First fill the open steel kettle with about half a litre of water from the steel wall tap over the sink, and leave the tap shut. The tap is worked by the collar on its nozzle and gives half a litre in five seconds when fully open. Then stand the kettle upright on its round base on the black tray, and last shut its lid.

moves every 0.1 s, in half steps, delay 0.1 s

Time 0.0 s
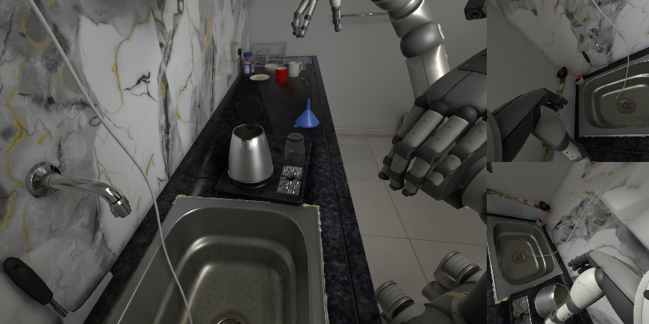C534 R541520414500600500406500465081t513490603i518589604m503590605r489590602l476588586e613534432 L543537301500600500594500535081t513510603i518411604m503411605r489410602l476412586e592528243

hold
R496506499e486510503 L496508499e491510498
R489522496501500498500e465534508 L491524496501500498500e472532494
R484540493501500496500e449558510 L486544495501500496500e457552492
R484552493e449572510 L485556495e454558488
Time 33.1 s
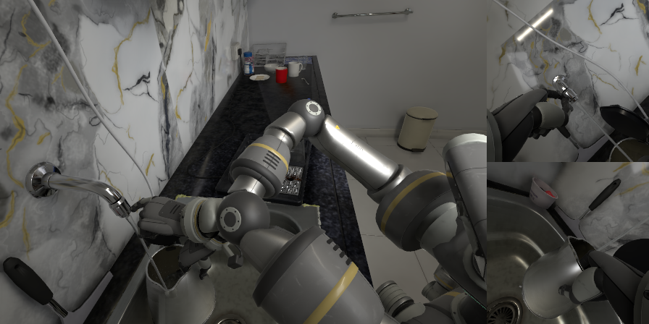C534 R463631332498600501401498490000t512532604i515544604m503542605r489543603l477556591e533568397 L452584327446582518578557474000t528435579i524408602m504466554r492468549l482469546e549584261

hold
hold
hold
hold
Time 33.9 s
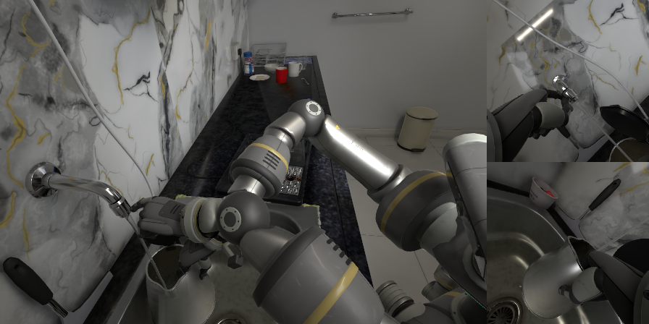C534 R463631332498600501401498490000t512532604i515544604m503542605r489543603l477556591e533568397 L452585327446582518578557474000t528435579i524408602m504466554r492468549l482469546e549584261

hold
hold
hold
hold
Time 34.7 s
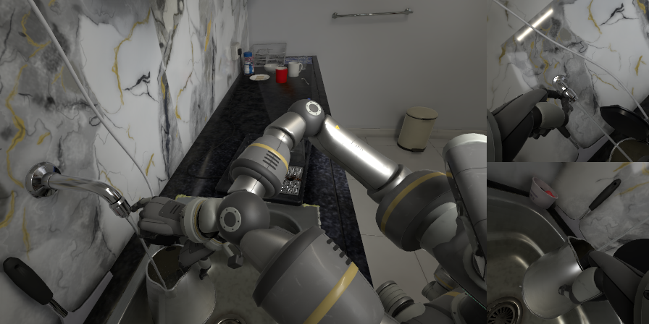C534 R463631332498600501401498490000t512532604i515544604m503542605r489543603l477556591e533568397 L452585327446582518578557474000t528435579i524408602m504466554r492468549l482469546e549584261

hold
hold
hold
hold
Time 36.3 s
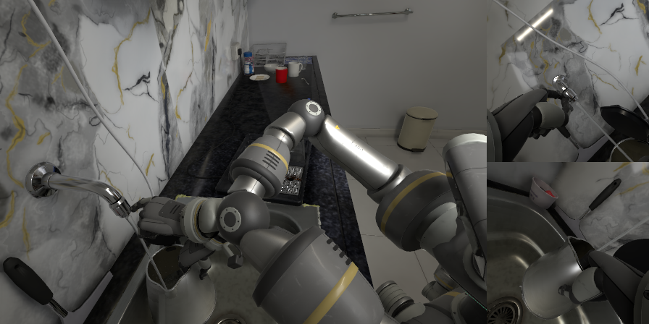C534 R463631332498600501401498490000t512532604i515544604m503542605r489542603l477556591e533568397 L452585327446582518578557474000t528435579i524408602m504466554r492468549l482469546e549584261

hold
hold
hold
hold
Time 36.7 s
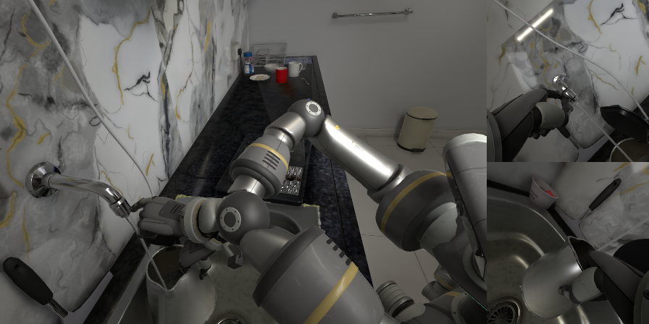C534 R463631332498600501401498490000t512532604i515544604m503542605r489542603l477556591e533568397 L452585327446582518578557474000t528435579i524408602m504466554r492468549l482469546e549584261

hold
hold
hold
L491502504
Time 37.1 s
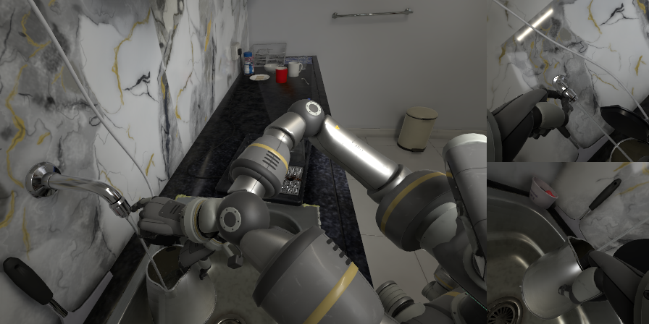C534 R463631332498600501401498490000t512532604i515544604m503542605r489542603l477556591e533568397 L452585327446582518578557474000t528435579i524408602m504466554r492468549l482469546e549584261

L479504507
L478504501
L481502490
L485502487i500499499
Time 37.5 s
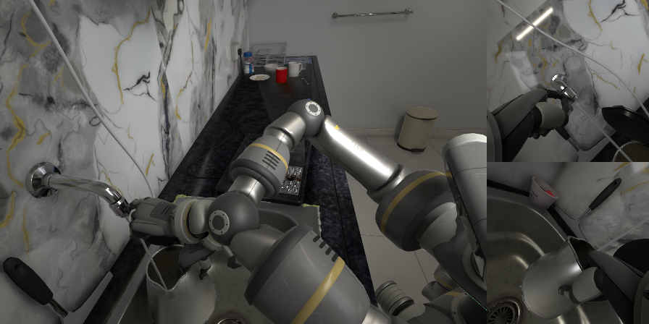C534 R463631332498600501401498490000t512532604i515544604m503542605r489542603l477556591e533568397 L448585327446582518578557474000t528435579i525409603m504466554r492468549l482469546e548585265

L481506488i498498499
L477510491i498497499
L476514493i497495498
L476518495i496493498
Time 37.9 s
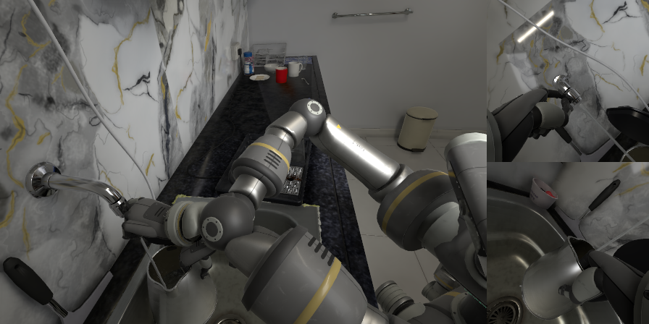C534 R464631332498600501401498490000t512532604i515544604m503542605r489542603l477556591e533568397 L446584326445581520576559473000t528435579i529416604m504466554r492468549l482469546e548586267

L477522499i494491498
Li495490498
Li496488497
Li496488497
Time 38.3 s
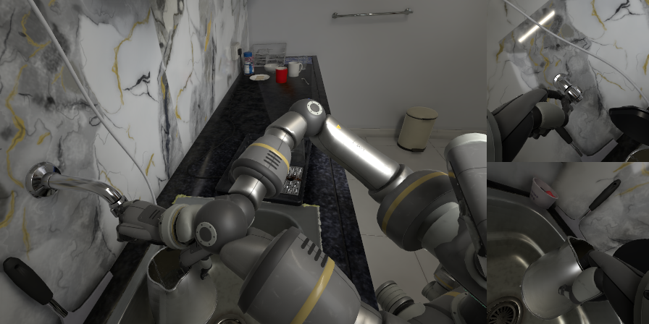C534 R464631332498600501401498490000t512532604i515544604m503542605r489542603l477556591e533568397 L444585326444581520576559473000t528435579i524417604m504466554r492468549l482469546e548587269

Li496486496
Li497485495
L499510496i497483495
L514504490i498482494
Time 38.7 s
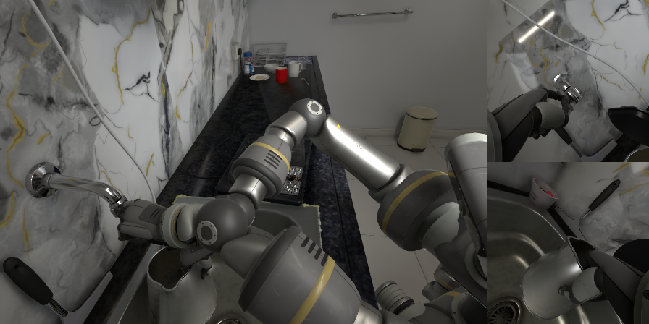C534 R464631332498600501401498490000t512532604i515544604m503542605r489542603l477556591e533568397 L444585326445581520576559473000t528435579i522416604m504466554r492468549l482469546e548587269

Re505490497 L518500490i499484494
Re509478488 Li499486493
Re513472485 Li503502501
R506490501e515472486 L507494496i503508504
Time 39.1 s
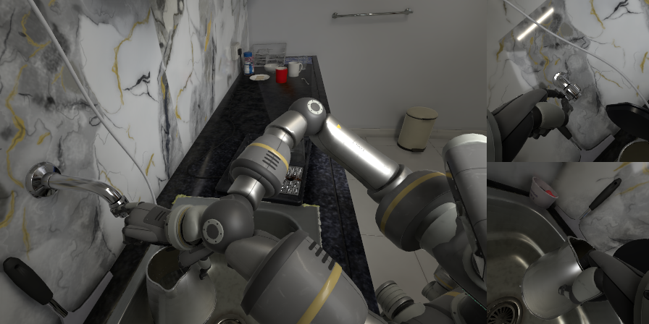C534 R463631332498600501401498490000t512532604i515544604m503542605r489542603l477556591e533566396 L446585325446582518578557474000t528435579i521397597m504466554r492468549l482469546e548586264

R517490504501500506500e518478500 L514490489i503510505
R533482509e525484517 L523480482
R543472515500502508500e529486528 L531472476i501503501e513478460
R546466522e535488535 L535472473
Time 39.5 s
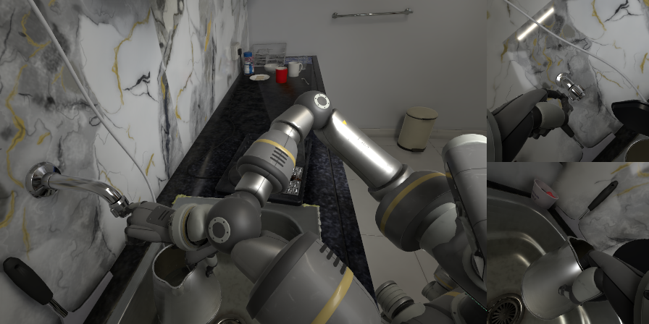C534 R468630334497600501401497490000t512532604i515543604m503542605r489542603l477556591e537562396 L449583322446582518578557474000t528435579i524407602m504466554r492468549l482469546e549584261

R548460528501502506500e542486537 L532472472
R547454534501504506500e545490541 L531474474e509498461
R547446540501506506500e548496546 L532470472e507502461
R544442545501506504500e550498546 L530472472
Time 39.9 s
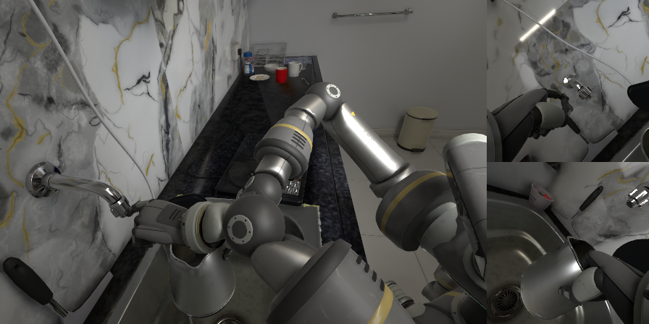C534 R477622340495600501400495493000t512532604i515543604m503542605r489542603l477556591e545560405 L456577316446582518578557474000t528435579i524408602m504466554r492468549l482469546e552581252

R540438548501508504500e551500543 L527476477
R539436550501510504500m500495498r501493496l499499500e551504541 L521482485
R537438551503510503500e548508540 L512490491
R533438552503510503500e546510536
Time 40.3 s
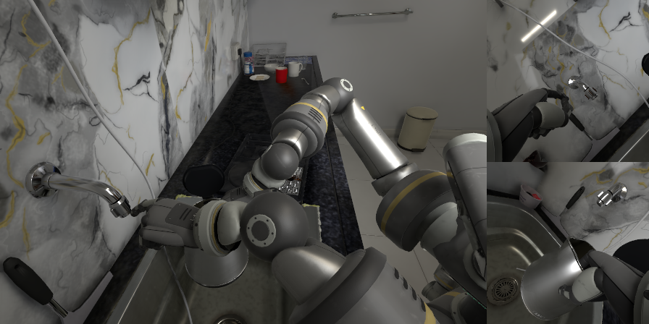C534 R485612349496600500400496498000t512532604i515543604m503542605r489542603l477556591e556561415 L461573312446582518578557474000t528435579i524408602m504466554r492468549l482469546e554580246

R531436552501510506500e545510535
R531436554501510506500e545512533
R532442558503510503500e540518532
R529450561503510503500e536524531
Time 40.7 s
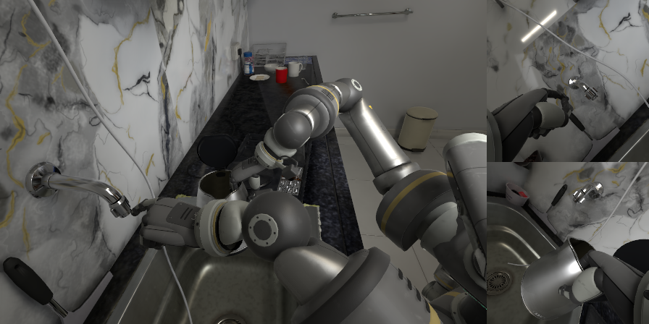C534 R493599363496600501400495507000t512532604i515543604m502542605r489542603l476556591e565564424 L461572312446582518578557474000t528435579i524408602m504466554r492468549l482469546e555580245

R525460564503510503500e534528531
R522468569501510506500e531538534 L502498500
R522478575503510505500e525548535
R519486580503510505500e520556534
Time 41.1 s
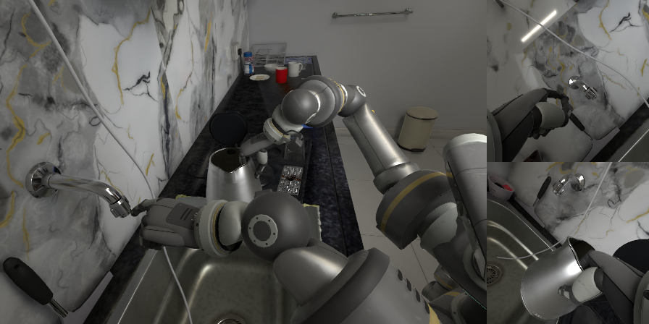C534 R498593377496600501401496514000t512532604i515543604m502542605r489542602l476556591e572572431 L461572311446582518578557474000t528435579i524408602m504466554r492468549l482469546e554580245

R517490580503510503500e516562533
R519490580503510503500e515562527
R519490580503510505500e520554522
R517492580503510505500e531542519
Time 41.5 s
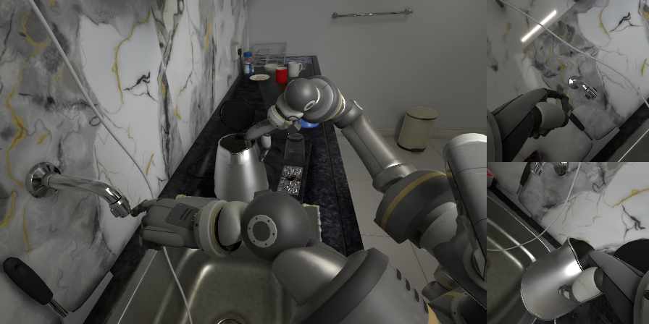C534 R502593395496600501402496521000t512532604i515543604m502542605r489542602l476556591e575586439 L461573312446582518578557474000t528435579i524408602m504466554r492468549l482469546e554580245

R519492580503510503500t500530483m501496497r501494497l500499500e544520514
R518492578503510503500
R517496572503508505500
R515502562503506505500
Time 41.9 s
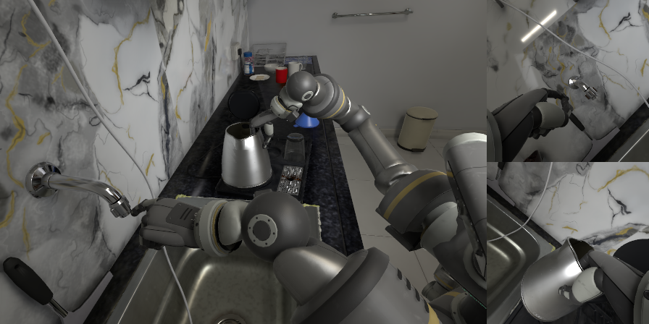C534 R505593412496600501404496528000t512531604i515543604m503542605r488542602l476556592e584592442 L461573312446582518578557474000t528435579i524408602m504466554r492468549l482469546e555580245

R512506553503504503500
R511508547503504503500
R510510541
R508512535
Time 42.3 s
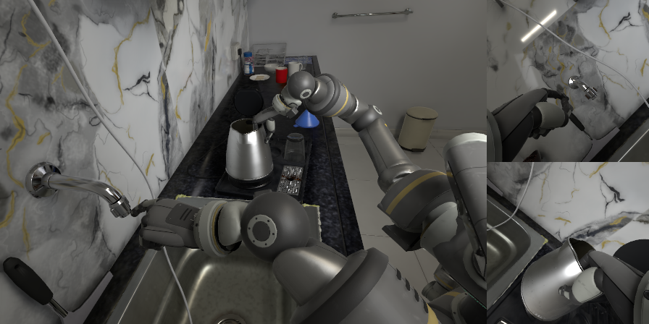C534 R507597424496600501405496531000t512531604i515543604m503542605r488542603l476555592e594593443 L461573312446582518578557474000t528435579i524408602m504466554r492468549l482469546e554580245

R507510529
R507506521
hold
hold
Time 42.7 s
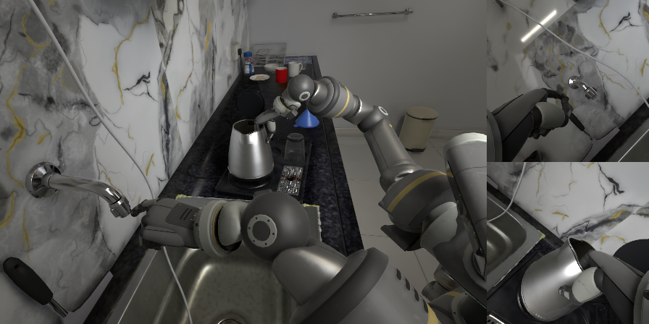C534 R508600430496600501405496531000t512532604i515543604m503542605r488542603l476555592e599595443 L461573312446582518578557474000t528435579i524408602m504466554r492468549l482469546e554580245

hold
hold
R502492500505500505500
R502490500
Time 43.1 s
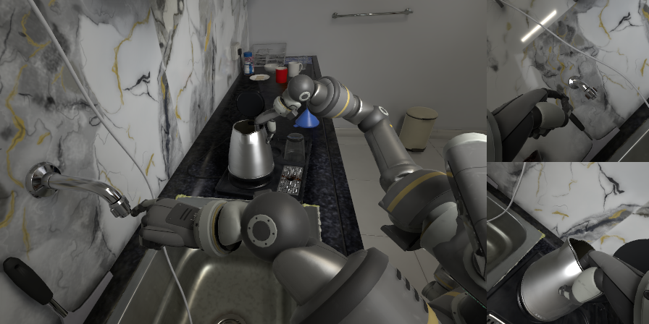C534 R508600429496600502405496531000t512531604i515543604m503542605r488542603l476555592e599595443 L461573312446582518578557474000t528435579i524408602m504466554r492468549l482469546e554580245

hold
L502498500
hold
hold
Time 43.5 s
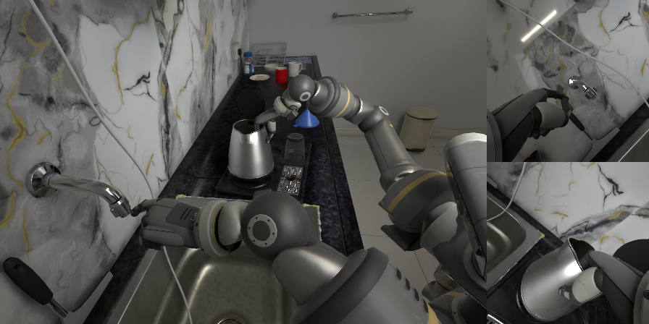C534 R508600430496600502405495531000t512531604i515543604m503542605r488542603l476555592e599595443 L461573312446582518578557474000t528435579i524408602m504466554r492468549l482469546e555580245

R503496497
R503500497
R502504500
R502506500
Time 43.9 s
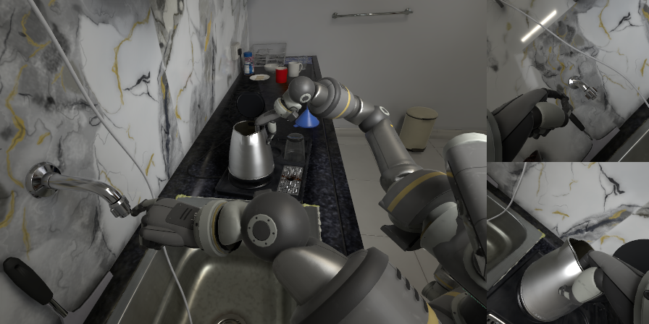C534 R509601429495600502405495531000t512531604i515543604m503542604r488542603l476556592e600595443 L461573312446582518578557474000t528435579i524408602m504466554r492468549l482469546e554580245

R502508500
R501506498
R501504498t499531484m501496498l501499500
R504502499
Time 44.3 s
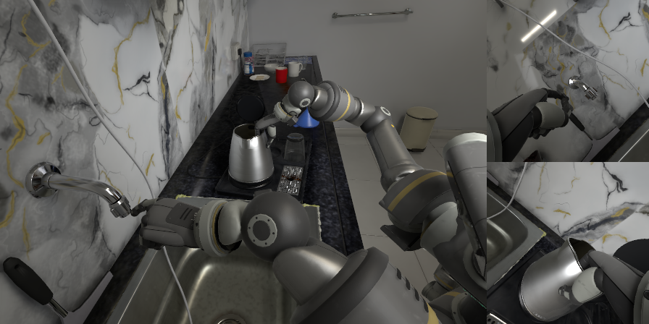C534 R508605429495600503405495531000t512532604i515543604m503542604r488542603l476555592e601595443 L461573312446582518578557474000t528435579i524408602m504466554r492468549l482469546e555580245

R502502500
R502500500
hold
hold
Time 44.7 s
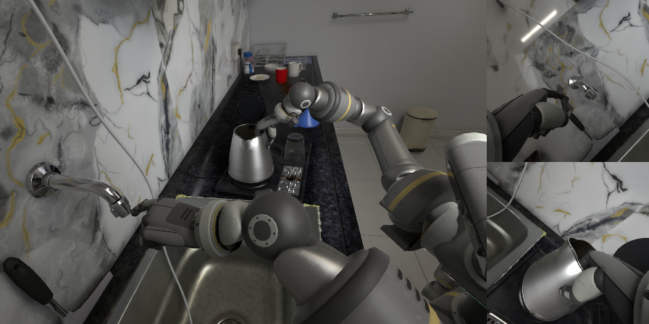C534 R509605429495600503405494531000t511532604i515543604m503542605r488542602l476556592e602595443 L461573312446582518578557474000t528435579i524408602m504466554r492468549l482469546e554580245

R500502500498500499500t499523489i502489495m500496498r502496498
R500500500t499508497i501496499m500499499r501499499l500499500
Rt500499500i499500500m500501500r500501500l500501500
Ri498500500
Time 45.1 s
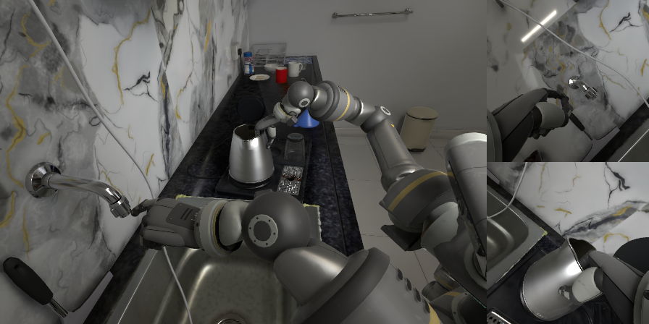C534 R509605429497600502405496531000t512531604i516544605m503542605r489542602l477556592e601595443 L461573312446582518578557474000t528435579i524408602m504466554r492468549l482469546e554580245

Ri499501500m500501500r499501500l500502500
Rt500500499m500501500r500501500
Rt500498499i500503499m500503500r500503500l500503500
R500496500t500494499i500508499m500509500r499508500l500506500
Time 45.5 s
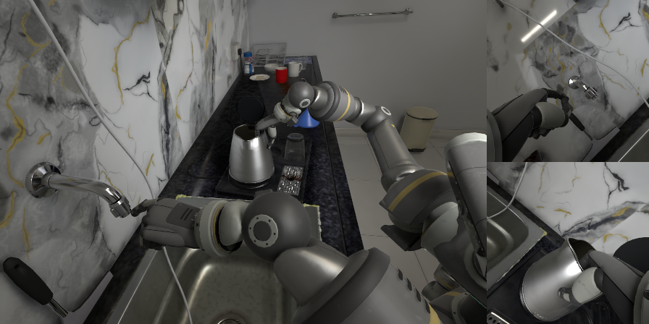C534 R509605429496600502405496531003t511529604i514546605m503544605r488543603l476558592e601595443 L461573311446582518578557474000t528435579i524408602m504466554r492468549l482469546e554580245

R500484500t501490500i500515500m500511500r499514501l499511500
R498472500t501490501i501514501m500510500r500511500l500509500
R496462499t501494501i503508501m500509500r501507500l502505500e473496500
R493454497i503502501r502506499l502501500e469496501
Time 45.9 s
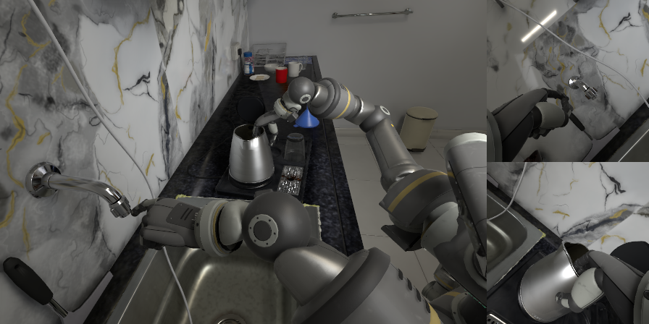C534 R508601429496600502405495531025t512519604i515559605m503555605r488556603l475568592e600595443 L461572312446582518578557474000t528435579i524408602m504466554r492468549l482469546e554580245

R494450499l501499500e467492500
R494446501l500498500
R492436502500498498500l500497500
R488428503499498494500
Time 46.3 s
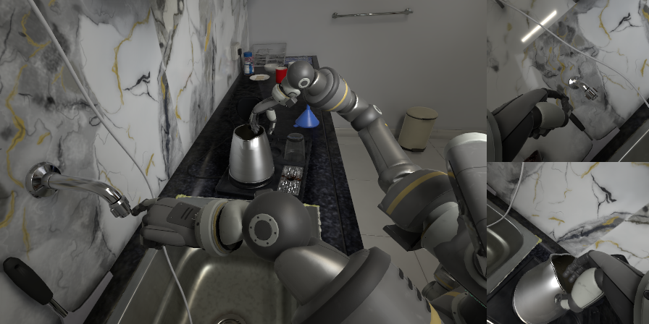C534 R507589429496600502405495531029t512518604i517560605m503560605r490561602l477567592e593593443 L461572312446582518578557474000t528435579i524408602m504466554r492468549l482469546e555580245

R487424507499498494500l500497500
R487424513497496497500l500497500
R487424524l500497500
R485428534500500500500
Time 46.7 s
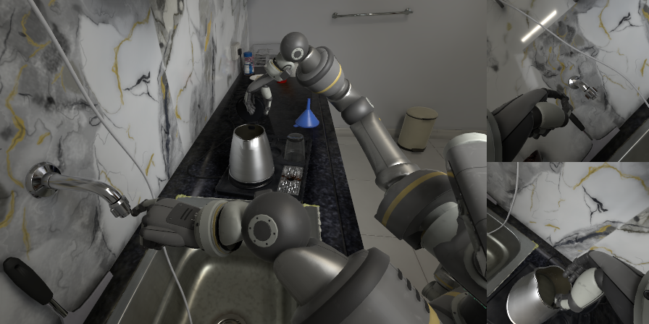C534 R505575431500600500404499529029t512518605i517560605m503560605r490561602l477564592e583584440 L461573312446582518578557474000t528435579i524408602m504466554r492468549l482469546e554580245

R487444548
R488460560500500500500
R493478574
R498494577
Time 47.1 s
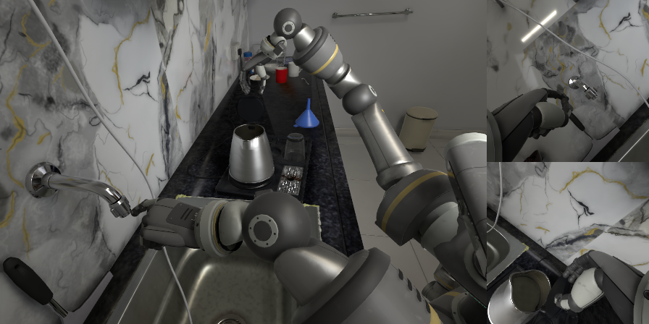C534 R502562443500600500404500529029t512518605i517560605m503560605r490561602l477563592e581573434 L461572312446582518578557474000t528435579i524408602m504466554r492468549l482469546e555580245

R502512571
R506526558
R505538538
R502546518
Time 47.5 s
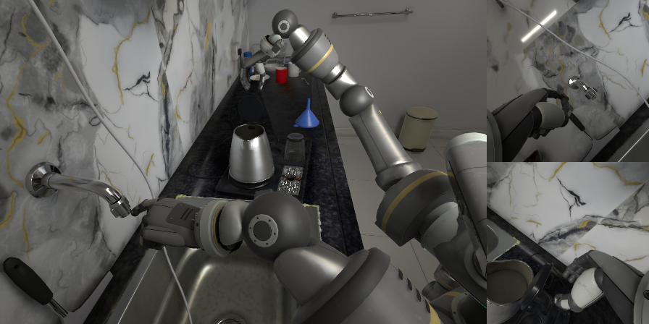C534 R502565457500600500404500529029t512518605i517560605m503560605r490561602l477563592e579574434 L461572312446582518578557474000t528435579i524408602m504466554r492468549l482469546e555580245

R501544504
R500536500e508532515
R500520498
hold
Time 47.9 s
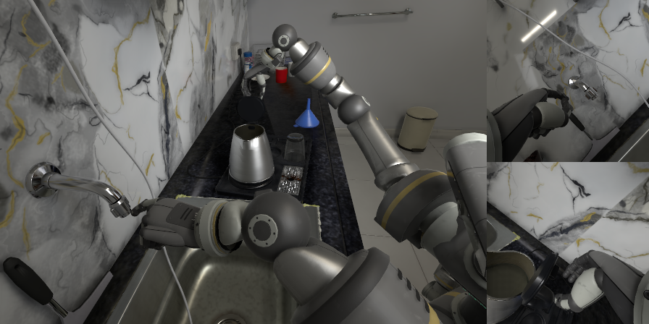C534 R502574458500600500404500529029t512518605i517560605m503560605r490561602l477563592e580583438 L461573312446582518578557474000t528435579i524408602m504466554r492468549l482469546e554580245

R500502500
hold
R500500498
R496500484
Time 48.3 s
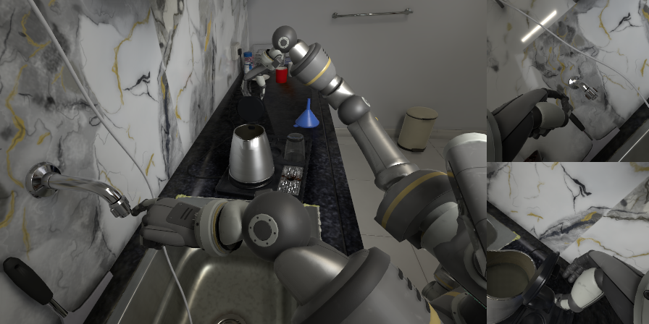C534 R502574458500600500404500529029t512518605i517560605m503560605r490561602l477563592e580584439 L461572312446582518578557474000t528435579i524408602m504466554r492468549l482469546e554580245

R493500471
R491502461
R489506455
R488508451
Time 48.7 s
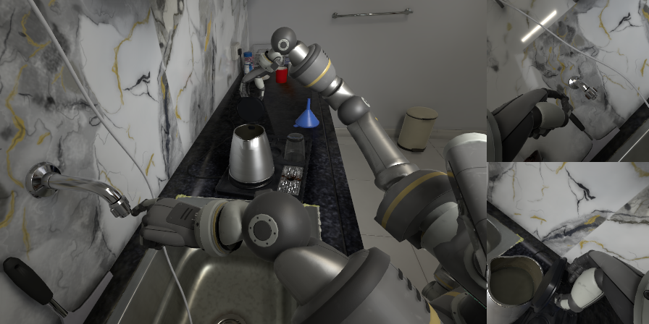C534 R501574453500600500404500529029t512518605i517560605m503560605r490561602l477563592e580584439 L461572312446582518578557474000t528435579i524408602m504466554r492468549l482469546e554580245

R488510451
R489516455
R490522459
R491526461
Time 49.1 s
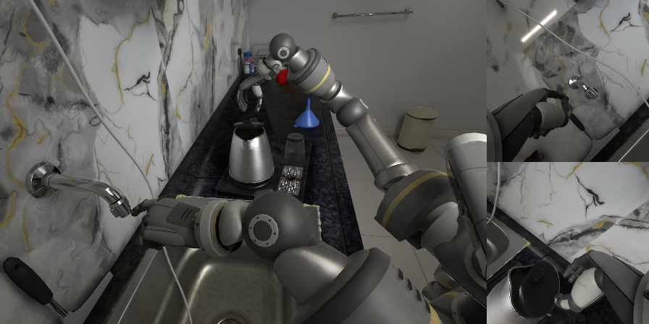C534 R498578441500600500404500529029t512518605i517560605m503560605r490561602l477563592e579586439 L461572312446582518578557474000t528435579i524408602m504466554r492468549l482469546e554580245

R491528461
R492530467
R493532477
R496532484
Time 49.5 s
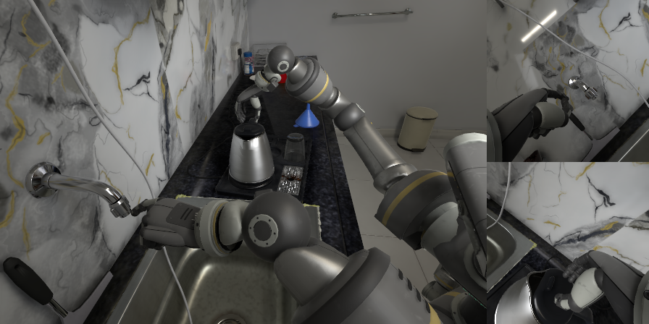C534 R497584434500600500404500529029t512518605i517560605m503560605r490561602l477563592e578590440 L461572312446582518578557474000t528435579i524408602m504466554r492468549l482469546e554580245

R498528490
R499522496
R500518498
R500516500m500501501
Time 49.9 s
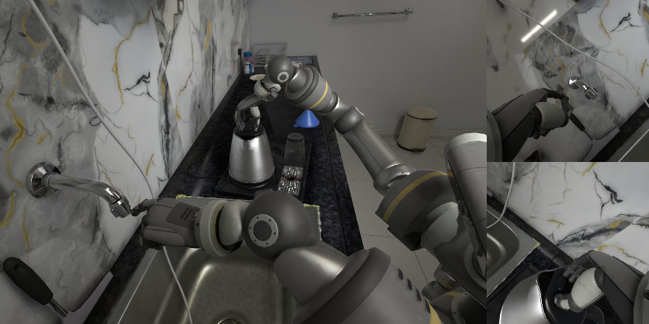C534 R496589432500600500404500529029t512518605i517560605m503560604r490561602l477563592e579593441 L461572311446582518578557474000t528435579i524408602m504466554r492468549l482469546e554580245

R500514500
R498516500m501500501
hold
Rm501500502
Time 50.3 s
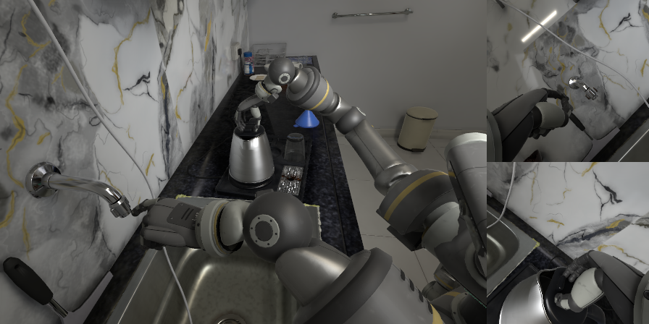C534 R496590432499600500404499529029t513519604i517560605m503561604r490561602l477563592e580594442 L461572311446582518578557474000t528435579i524408602m504466554r492468549l482469546e554580245

hold
hold
R498520500
R498526500m500500502
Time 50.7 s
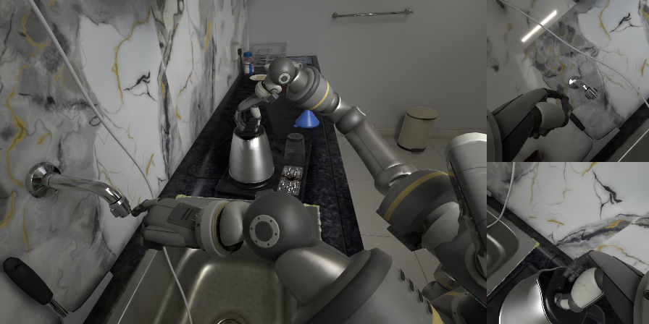C534 R496590432498600501404498529029t513519604i517560605m504560604r490561602l477563592e580594442 L461572311446582518578557474000t528435579i524408602m504466554r492468549l482469546e554580245

hold
hold
Rt499498501m499498503
hold
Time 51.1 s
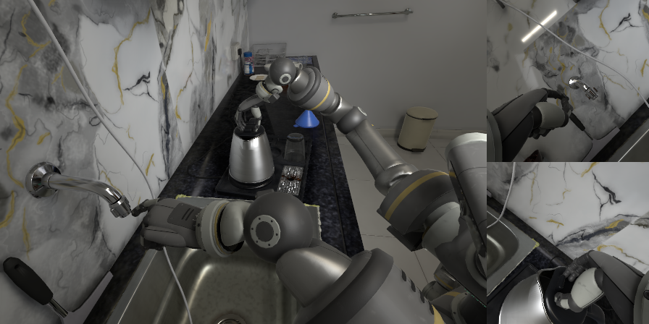C534 R497590432498600501404498529029t513520604i517560605m504561604r490561602l477563592e580594442 L462572311446582518578557474000t528435579i524408602m504466554r492468549l482469546e554580245

R496524501t499495501i500502500m499501503r500502500l500502500
R496510501t499490501i500506500m499505503r500506500l500506500
R498494500t499485500i500509500m499511502r500509500l501507500
R504472499t500487500i500511500m500517502r500511500l500511500
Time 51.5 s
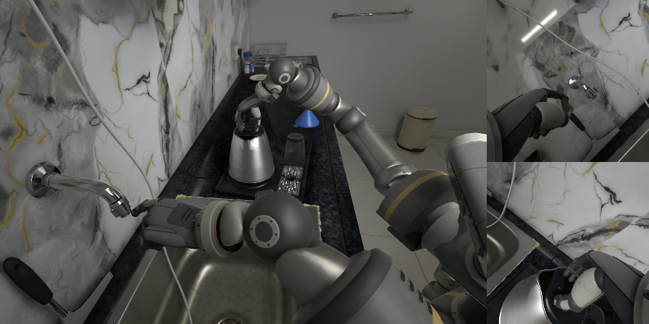C534 R496589432499600501404499529036t512514605i517564606m503561606r490564602l476566592e580594442 L461573311446582518578557474000t528435579i524408602m504466554r492468549l482469546e554580245

R512452497t500490499i500511500m500519499r500511500l501508499
R527444494t501491499i500511500m501512498r500512500l500508498
R537448491i500508500m501505498l500507497
R544450487i500505500l500506498e537456491
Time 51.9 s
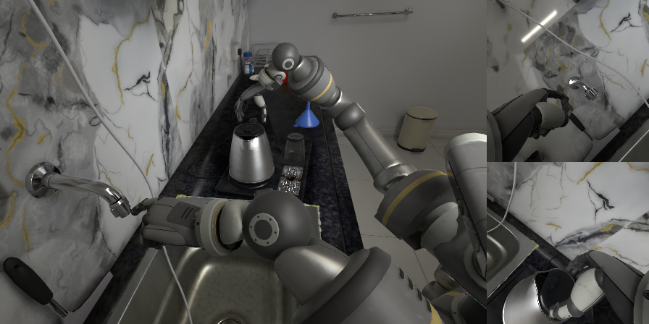C534 R500579431500600500404500529066t512501604i518577606m503581606r490578602l478575592e578589440 L461572312446582518578557474000t528435579i524408602m504466554r492468549l482469546e555580245

R548452487t500498500l499506498e547452489
R546456485e546456487
R537466489e540462488
R521482495e525478492
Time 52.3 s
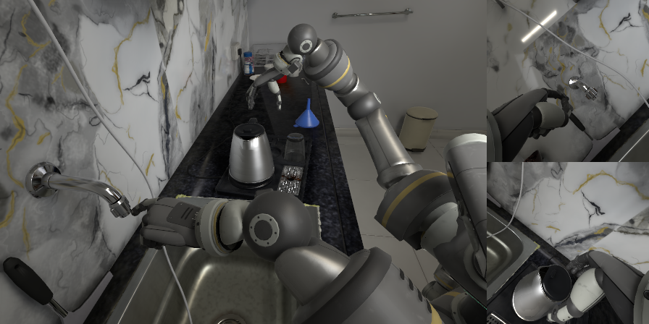C534 R509570428500600500404500529070t513498604i518581606m504581605r490581602l477581589e587580438 L461572311446582518578557474000t528435579i524408602m504466554r492468549l482469546e554580245

hold
hold
hold
hold
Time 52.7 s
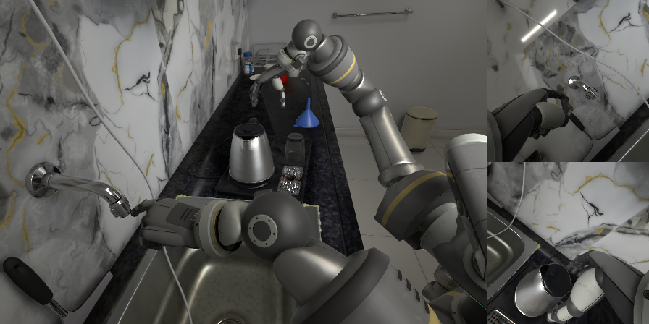C534 R512568427500600500404500529070t513498604i518581606m504581605r490581602l477581589e590577437 L461573312446582518578557474000t528435579i524408602m504466554r492468549l482469546e554580245

hold
hold
R496504501
hold
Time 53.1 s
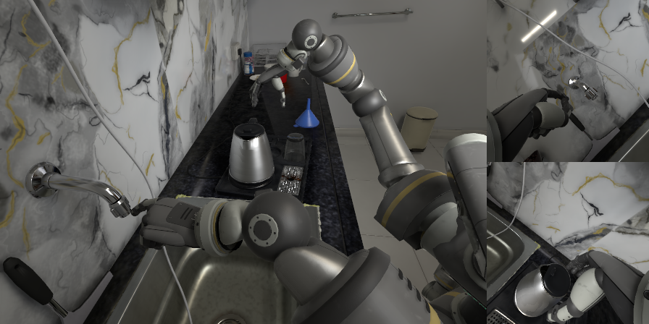C534 R512568427500600500404500529070t513498604i518581606m504581605r490581602l477581589e590577437 L461572312446582518578557474000t528435579i524408602m504466554r492468549l482469546e554580245

hold
hold
hold
hold
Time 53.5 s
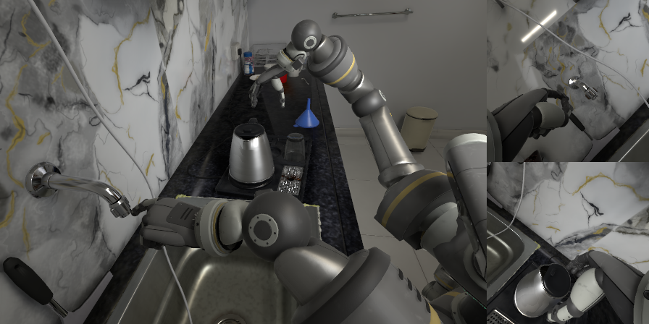C534 R511568427500600500404500529070t513498604i518581606m504581605r490581602l477581589e590578437 L461572312446582518578557474000t528435579i524408602m504466554r492468549l482469546e554580245

hold
hold
hold
hold
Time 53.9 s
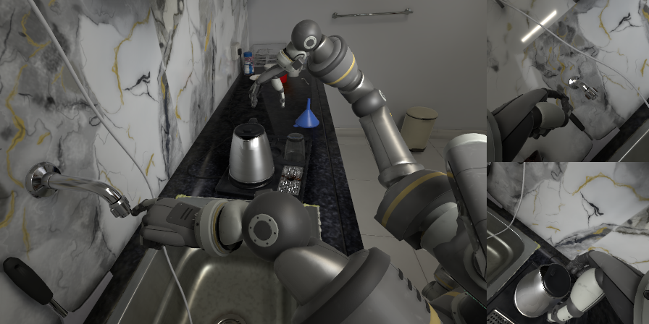C534 R511568427500600500404500529070t513498604i518581606m504581605r490581602l477581589e590578437 L461572312446582518578557474000t528435579i524408602m504466554r492468549l482469546e554580245

hold
hold
hold
hold
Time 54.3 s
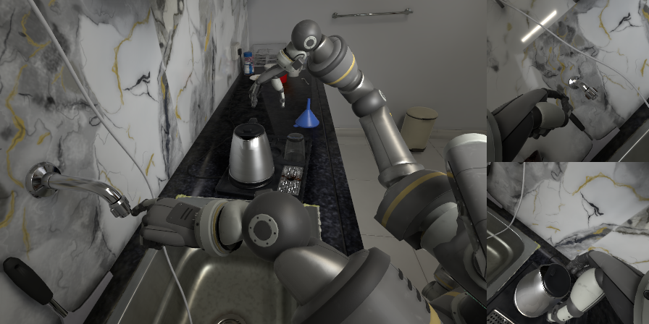C534 R511568427500600500404500529070t513498604i518581606m504581605r490581602l477581589e590578437 L461572312446582518578557474000t528435579i524408602m504466554r492468549l482469546e554580245

hold
hold
hold
hold
